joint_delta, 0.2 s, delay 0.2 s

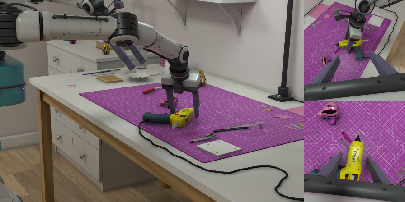R joints 89 17 -120 47 -61 44 -17, 695 -143 783, 33 27 -91, 63 -78 0, 78. L joints 102 26 -101 99 -98 46 29, 552 -44 961, 40 -49 -77, -77 -63 0, 96. Torso joints 316. Camera -322 -1575 1310, 50 82 -27, 85 -52 1

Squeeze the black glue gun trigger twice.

R621574465647501523557500 L500500500501499500501500
